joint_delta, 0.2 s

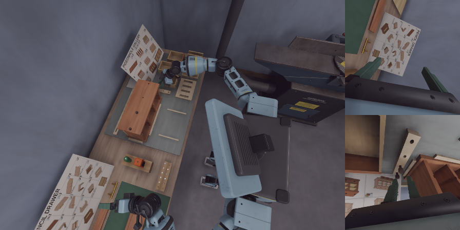R joints 105 58 -96 71 105 -44 -23, 657 -412 105, 53 30 -79, -50 87 0, 24. L joints 109 63 -72 114 39 -81 -23, 598 382 342, 84 28 -46, 43 15 89, 110. Torso joints 463. Base. Camera 338 213 1182, 13 -36 -92, -96 -28 -3

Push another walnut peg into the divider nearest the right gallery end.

R493494502491502504495500 L500500500499500500500500 B500500500
